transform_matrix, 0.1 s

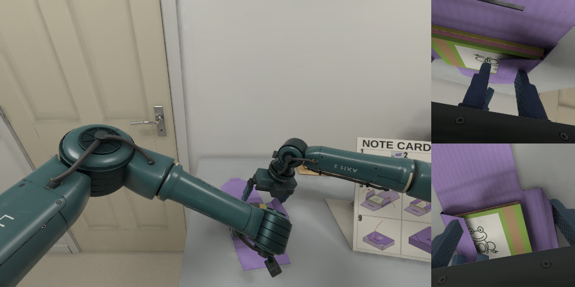R 527 -180 44, 19 22 -96, 1 -98 -22, 108. L 465 -112 38, 71 1 -71, -3 100 -2, 31. Base. Camera 121 -6 458, 89 -5 -45, -6 -100 0
right matrix: 0.982 0.014 0.186 0.527 -0.027 -0.976 0.216 -0.180 0.184 -0.218 -0.958 0.044; gripper: 0.108
left matrix: -0.705 -0.031 0.709 0.465 -0.036 0.999 0.008 -0.112 -0.709 -0.020 -0.705 0.038; gripper: 0.031
base: 0.000 0.000 0.000

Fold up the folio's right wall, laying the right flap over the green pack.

right matrix: 0.984 0.012 0.177 0.528 -0.026 -0.978 0.208 -0.179 0.176 -0.210 -0.962 0.049
left matrix: -0.705 -0.030 0.709 0.465 -0.036 0.999 0.007 -0.113 -0.709 -0.020 -0.705 0.039
